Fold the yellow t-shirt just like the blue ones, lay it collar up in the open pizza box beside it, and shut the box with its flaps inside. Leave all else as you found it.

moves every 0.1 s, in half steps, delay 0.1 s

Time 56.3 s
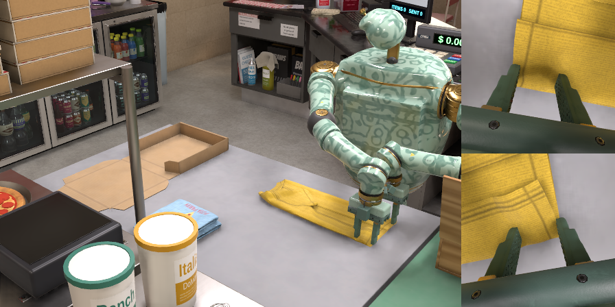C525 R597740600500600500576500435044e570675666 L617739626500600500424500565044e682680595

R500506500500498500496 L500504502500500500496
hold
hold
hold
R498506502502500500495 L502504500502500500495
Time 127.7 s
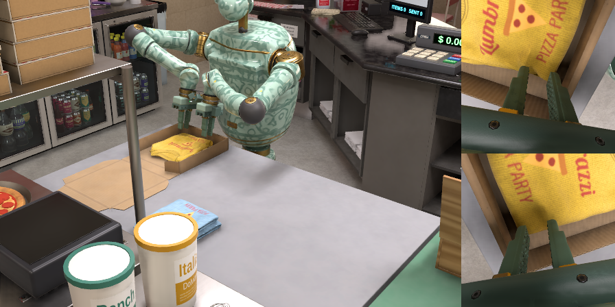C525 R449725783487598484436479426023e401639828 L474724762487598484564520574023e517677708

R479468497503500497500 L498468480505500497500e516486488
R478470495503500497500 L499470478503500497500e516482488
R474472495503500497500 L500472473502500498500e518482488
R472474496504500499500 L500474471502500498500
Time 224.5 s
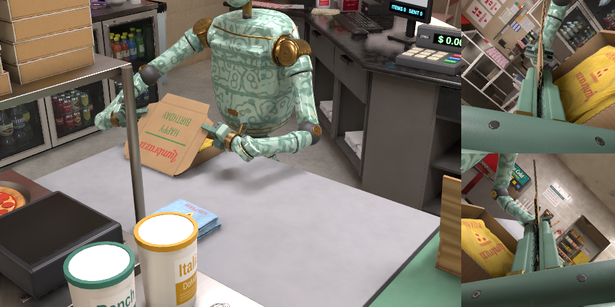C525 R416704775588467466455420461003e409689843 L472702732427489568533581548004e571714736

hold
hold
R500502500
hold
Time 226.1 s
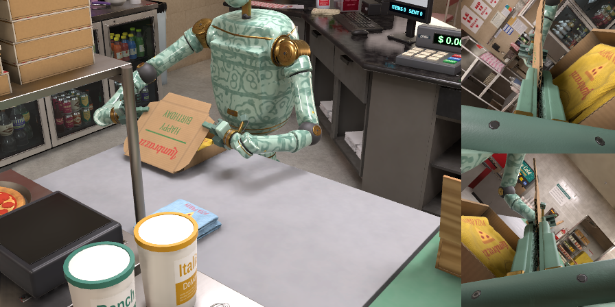C525 R418703777591474469464413467005e406687847 L474701734430494572530588537005e572713736

R506502507490500510500 L506502509492504508500
R506502507490500508504 L506502509491504506500
R506504507490500508500 L508504508491504506504
R506504507492498508504 L506504509492502508500
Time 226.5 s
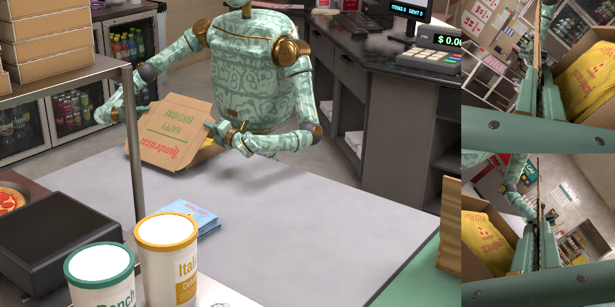C525 R419703778592476470468410472007e406687849 L475701735431495572527590533006e572713736

R506502507492498508500 L506502509492502508500
R506502507494498508504 L506502507493502506504
R503502505494498508500
R503502503
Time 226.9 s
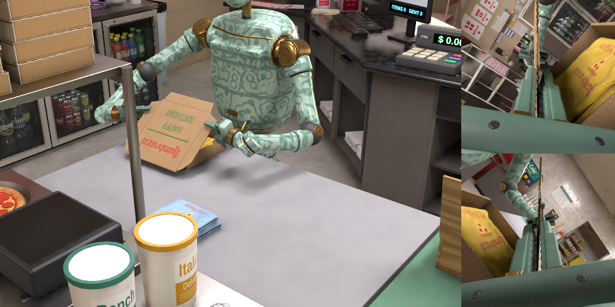C525 R419703779593478470470408475007e405687850 L475702736431495572525592530007e573714737

R501502504497500505504
hold
hold
R502502502497498503507 L503502503497502503507
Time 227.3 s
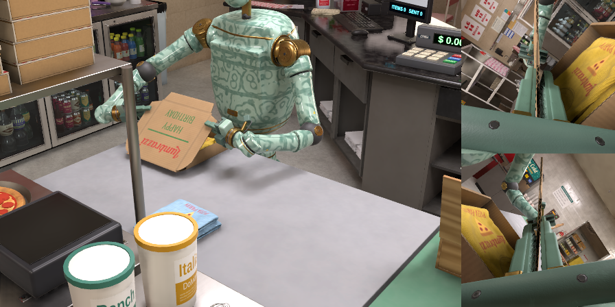C525 R420703779593478470471408476008e405687851 L475702736431495572524592530007e573714737

hold
R503500503 L503500503
R503500505 L503500505
R503500505
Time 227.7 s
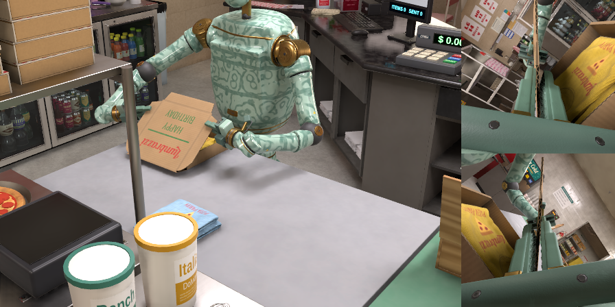C525 R420704779593479471471407476008e405687851 L476702737431495572524592529007e573714738

L503500503
hold
hold
R502500502502500500492 L502500502500502498492
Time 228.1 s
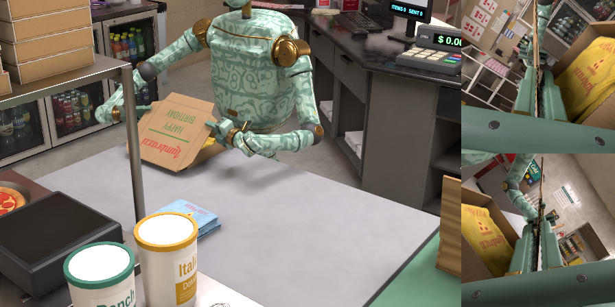C525 R420704779593479471471407476008e405687851 L476702737431495572524593529007e573714738

R502500502505500497500 L502500502505502495500
R500500500510500492500 L500500500510502492500
R500500500516500488500 L500500500515500486500
R500498500517500486500 L500500500519500483500
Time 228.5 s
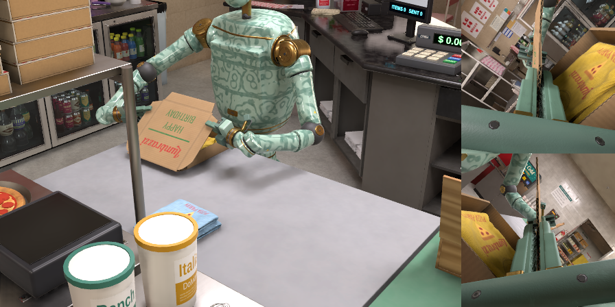C525 R420704780591474469464413467005e406688852 L476702737431493572532587538004e574713737

R500496498519502483497 L500498498519500483497
R491488488519502483500 L491490488519500483500
R483480479519502483500 L481482478519500483500
R477476472518504482500 L475476471519500483500
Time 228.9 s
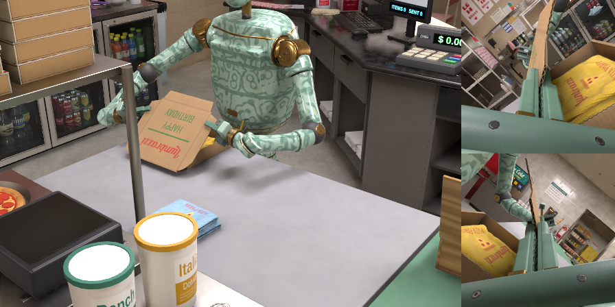C525 R418702777587468464453425454002e406689852 L474700735431491571542576550002e573712734

R477478472516506478500 L475476469518498482500
R477480472511512477500 L475478469519498483500
R479482472507516478500 L475480469517498484500
R482484473505518478500 L475482471513498487500
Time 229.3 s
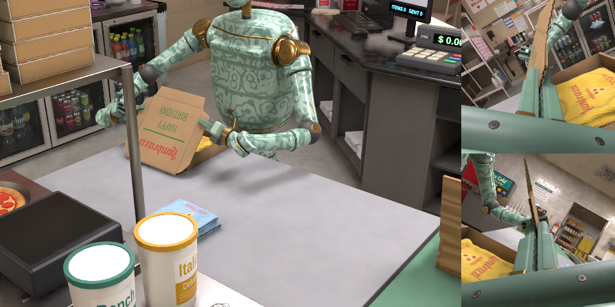C525 R413697771578458454438439451002e408690850 L469695728430489570550562560002e568708728

R482484475505520478500 L477484470513498487500e471492488
R483486477503520479500 L477484472513498487500e470494492
R483486477504520481500 L475486473511498487500e470496492
R482488475504522481500 L475488473511498487500e468496493
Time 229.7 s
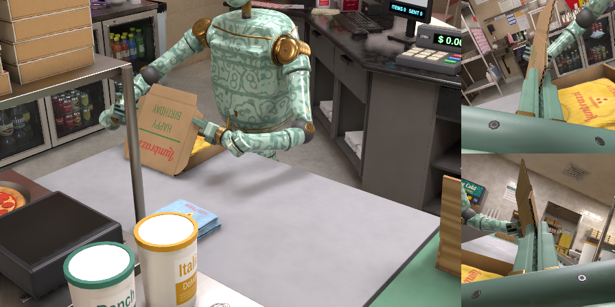C525 R409695766563449442423452459002e409693854 L464691722429488569555552566002e561707726

R482488475504522481500 L475488471513498487500e469492490
R484486475504522483500 L475486471511498487500e469490490
R484484473506522482500e502506520 L475486471513498487500e464492494
R481486471506522482500e502504516 L473488469513498485500e460492495
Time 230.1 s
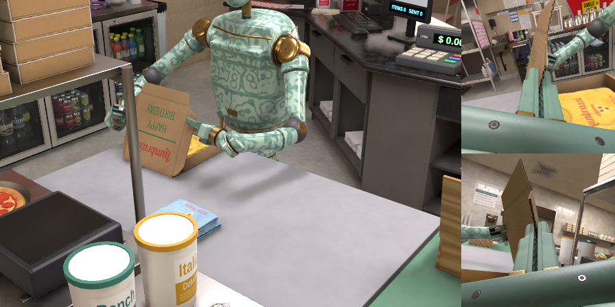C525 R405692760544444430411466470002e410695858 L458688716428487568559540570002e554705724

R479486470509520484500 L470488468515498484500e459488493
R477484468511518483500 L469488464515498484500e461482488
R474484467513514485500 L467488464517498484500e460478486
R474486465515510484500 L467490462516498482500e457476489
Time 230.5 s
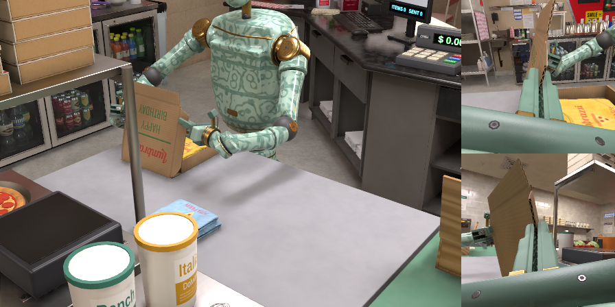C525 R399690753527446420404481480002e410696860 L452686708426486566562525574002e545702722

R472488465515506486500 L469492462518498482500e453474490
R475490469515502486500 L472496465516498482500e455474492
R477490472514500489500 L475496471515498484500e462476494
R483494481508500492500 L483498479510500488500e472482496
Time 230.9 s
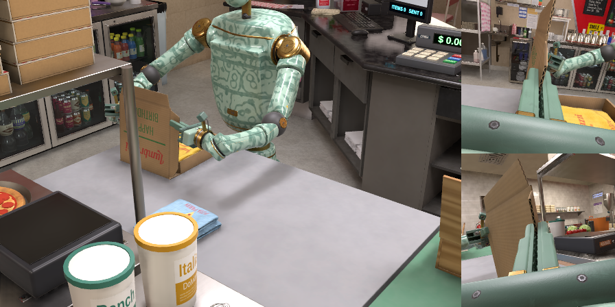C525 R394688746520455413402495480002e408692858 L446684700425485564563508577002e535696720

R492496490505500497500 L489500488506500490500e481488498
R497496495
hold
hold
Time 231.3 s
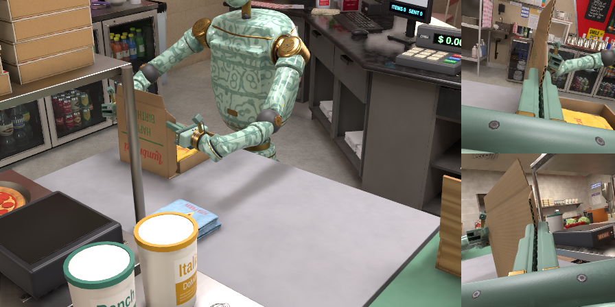C525 R392688744519457412402497480002e407691857 L444684699424485563563504577002e532695720

hold
L500500502499500496510
R502496502497502503500 L500500502499500496505
L500500500500500498505
L502498498
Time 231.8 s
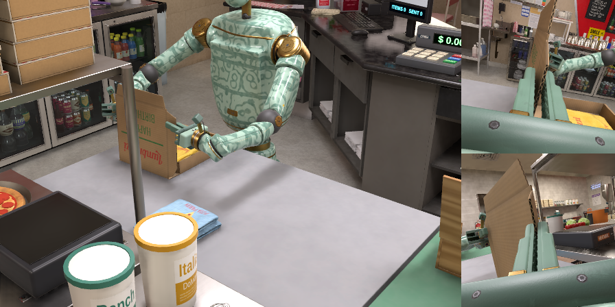C525 R392687744519456412402496481002e408692857 L444685699424486563564503577005e532695720

R500500500500500500500 L505498497500500498507
L522500487
R502498502 L538504477e509500496
R502496502 L545508473500498498500
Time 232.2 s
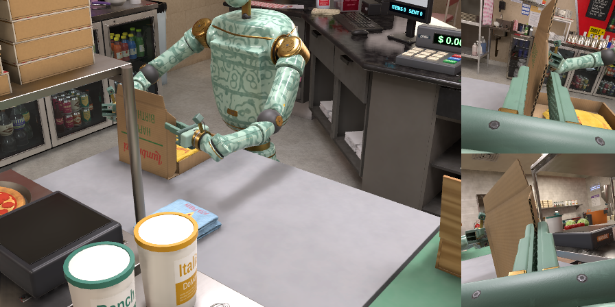C525 R392687744519456412402496481002e408692857 L447685697424487563563503577024e534694719

L542512478500496492500
L530512495502492481500
L515512513502486471497
L507510523503482467500
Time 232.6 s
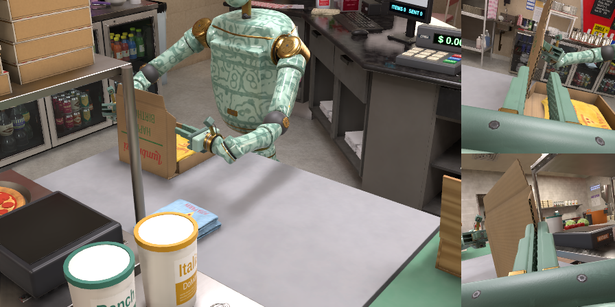C525 R392687744519456412402496480002e408691857 L454688694420494559560496580024e543699720

L508510525503482467497
L507510523505482466500
L507510523505482466500
L507510523505482466500
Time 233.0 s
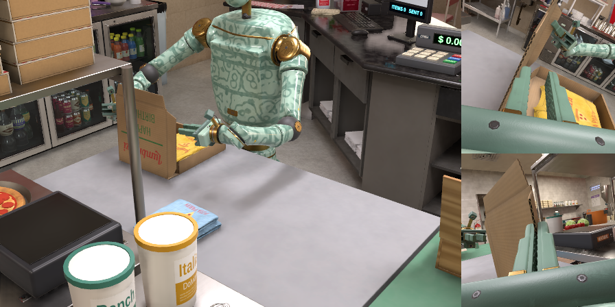C525 R392687744519456412402496480002e408691857 L456690699413514548545480587019e554703722

L505510523505482468497
L505510523505482468500
L506512525507480468500
L506514525510478469500
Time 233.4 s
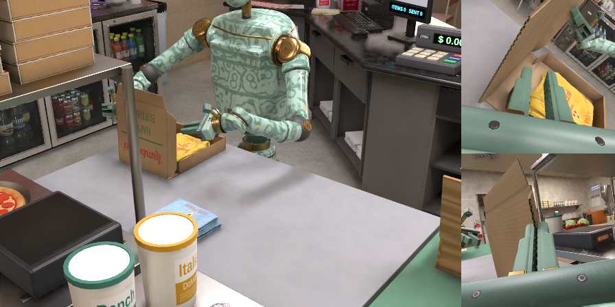C525 R392687744519456412402496480002e408691857 L457692704413534536526468591016e561701720

L503516524510478471500e515494495
L497518525510476473500
L492520528513476475496
R500496500 L488520529515474476500
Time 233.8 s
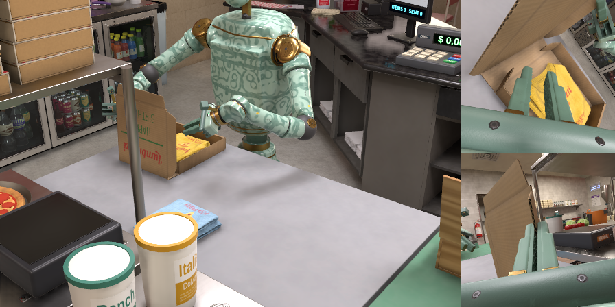C525 R392687744519456412402496480002e408692857 L456696709417549525502458591016e564700719

L484522530515472476500
L480524531515472476500
L476524532516472478500
L472526533514472479500
